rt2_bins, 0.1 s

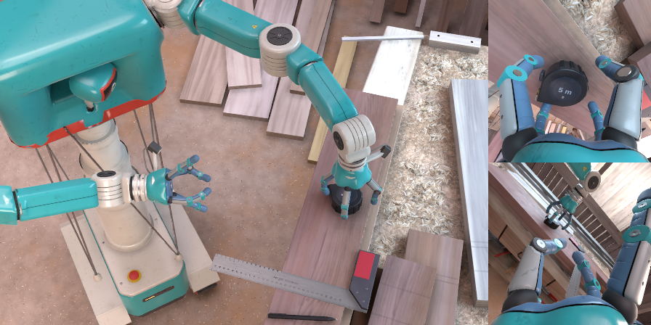R 497 144 202, 43 90 0, 90 -43 0, 16, tips 0 -15 123, 97 0 108, 0 15 123, -97 0 108. L 624 440 116, 5 2 -100, 69 72 5, 95, tips 0 54 123, 54 0 123, 0 -54 123, -54 0 123. Camera 1316 -113 1429, -55 23 -80, 45 89 -5

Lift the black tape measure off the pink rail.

0 128 128 128 128 128 128 222 128 128 128 128 128 128 128 128 128 128 128 128 128 128 126 128 128 128 62 128 128 128 128 128 128 128 128 128 128 128 128
